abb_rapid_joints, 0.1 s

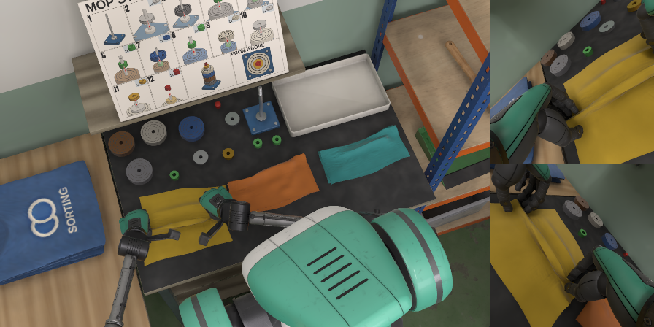R joints 26 9 -62 88 -3 -65 49, 426 87 17, 3 0 -100, 95 30 3, 0, tips 13 38 125, 16 54 126, 3 51 126, -12 48 122, -27 49 109. L joints 8 53 -33 102 31 -44 29, 452 276 17, 0 0 -100, -99 16 0, 24, tips 15 -26 125, 21 -63 125, 4 -66 125, -13 -63 122, -28 -62 109. Torso joints 358. Base. Camera -193 180 1709, 39 -13 -91, -39 -92 -4
T_ROB_R: MoveAbsJ [26.3,8.7,-62.4,88.2,-2.6,-65.2,48.6], vmax, fine, tool0;
T_ROB_R: g_MoveTo 0.0;
T_ROB_R: Set_thumb [13.1,37.8,125.0];
T_ROB_R: Set_index [16.5,53.7,126.2];
T_ROB_R: Set_middle [3.0,51.5,126.1];
T_ROB_R: Set_ring [-12.4,47.5,122.2];
T_ROB_R: Set_little [-27.1,49.1,109.5];
T_ROB_L: MoveAbsJ [8.2,53.2,-32.7,102.0,31.0,-44.1,28.9], vmax, fine, tool0;
T_ROB_L: g_MoveTo 23.9;
T_ROB_L: Set_thumb [15.3,-25.7,124.6];
T_ROB_L: Set_index [20.9,-62.8,125.4];
T_ROB_L: Set_middle [4.4,-66.4,125.4];
T_ROB_L: Set_ring [-12.7,-62.8,121.6];
T_ROB_L: Set_little [-27.6,-61.8,109.3];
Set_torso [358.0];
Set_base [0.0,0.0,0.0];

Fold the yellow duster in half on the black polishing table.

T_ROB_R: MoveAbsJ [26.3,8.7,-62.3,88.0,-2.6,-65.0,48.6], vmax, fine, tool0;
T_ROB_R: Set_thumb [17.4,61.7,115.4];
T_ROB_R: Set_index [19.3,36.8,119.4];
T_ROB_R: Set_middle [4.2,44.6,122.7];
T_ROB_R: Set_ring [-12.1,46.4,121.7];
T_ROB_R: Set_little [-27.0,49.1,109.4];
T_ROB_L: MoveAbsJ [9.1,52.5,-33.0,101.1,31.2,-44.3,28.3], vmax, fine, tool0;
T_ROB_L: g_MoveTo 14.9;
T_ROB_L: Set_thumb [15.3,-30.7,124.6];
T_ROB_L: Set_index [20.9,-57.8,125.5];
T_ROB_L: Set_middle [4.4,-61.4,125.4];
T_ROB_L: Set_ring [-12.7,-57.8,121.6];
T_ROB_L: Set_little [-27.6,-56.8,109.3];
Set_base [-0.1,0.0,0.0];
